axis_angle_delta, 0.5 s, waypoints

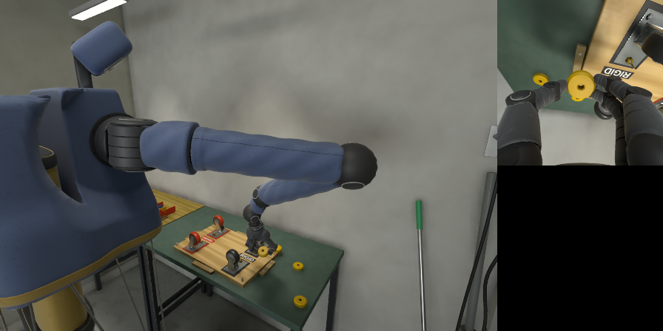R 604 -274 131, 41 8 -91, -20 98 -1, 42, tips 0 -33 176, 15 32 178, -15 31 178. Base. Camera -248 -880 826, 75 61 -26, 63 -78 -1

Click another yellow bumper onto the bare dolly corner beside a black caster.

position: -9.7 2.1 -1.6; rotation: -0.30 0.53 0.79 35.2; gripper: 2.8; thumb: 0.0 3.1 -1.2; index: 0.0 -2.4 -0.7; middle: 0.0 -2.3 -0.7
base: 0.0 0.0 -0.1
